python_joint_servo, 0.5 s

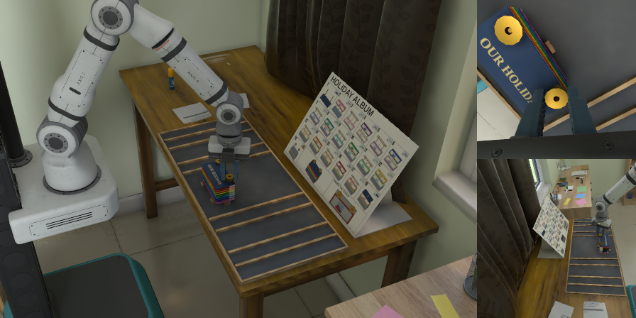R joints 28 23 117 0 40 91, 464 -213 89, 0 0 -100, 88 -48 0, 23. Torso joints 396. Camera -32 -1389 1112, 32 73 -60, 92 -40 1
arm.servo_j([0.484, 0.397, 2.043, -0.001, 0.703, 1.590])
arm.gripper.move(0.023)
torso.move(0.396)

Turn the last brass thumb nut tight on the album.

arm.servo_j([0.485, 0.401, 2.043, 0.003, 0.700, 2.685])
arm.gripper.move(0.000)
